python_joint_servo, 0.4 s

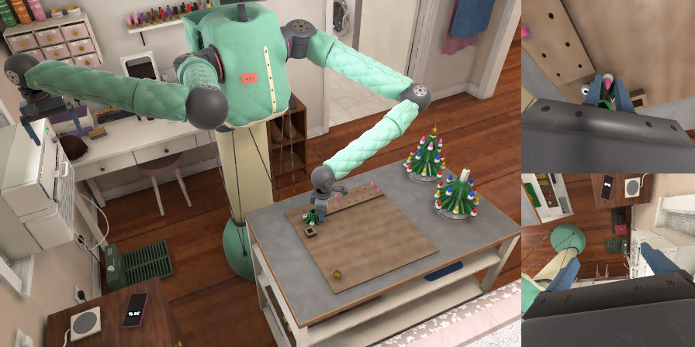R joints 103 10 68 118 69 101 48, 291 -753 1392, 0 0 -100, 0 -100 0, 110. L joints 71 31 -105 113 64 -75 136, 583 17 843, 0 0 -100, 75 -66 -1, 24. Torso joints 817. Base. Camera 1425 -605 1977, -70 31 -65, 47 88 -9
right.servo_j([1.796, 0.166, 1.188, 2.064, 1.209, 1.762, 0.834])
right.gripper.move(0.110)
left.servo_j([1.244, 0.548, -1.833, 1.980, 1.122, -1.306, 2.379])
left.gripper.move(0.024)
torso.move(0.817)
base.move(0.000, 0.000, 0.000)

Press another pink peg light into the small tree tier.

right.servo_j([1.800, 0.169, 1.186, 2.067, 1.207, 1.761, 0.828])
left.servo_j([1.249, 0.552, -1.828, 1.994, 1.123, -1.314, 2.387])
